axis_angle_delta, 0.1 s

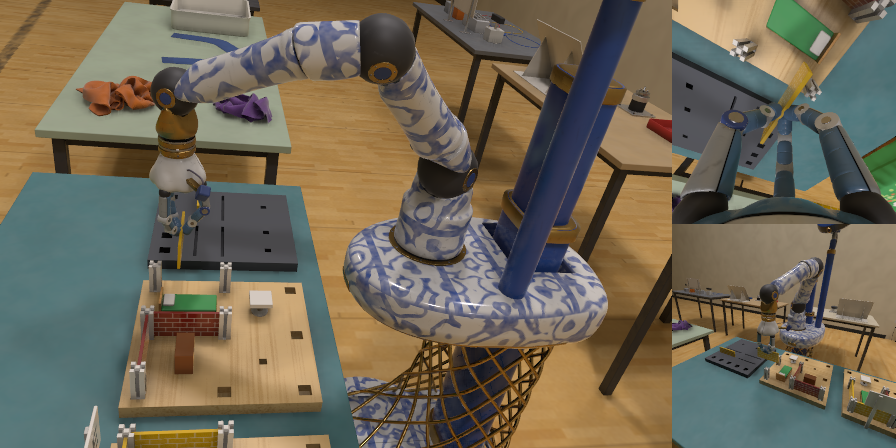R 547 28 123, -3 -1 -100, 100 -1 -3, 1, tips 0 -11 147, 5 4 146, -5 4 146. Base. Camera 497 920 692, -22 -83 -51, -98 17 15

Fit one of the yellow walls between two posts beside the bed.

position: 2.5 4.6 1.1; rotation: 0.40 0.71 -0.58 0.9; gripper: 0.4; thumb: 0.0 1.5 -0.8; index: -1.6 -1.0 -1.2; middle: 1.6 -1.1 -1.2
base: 0.0 0.0 0.0
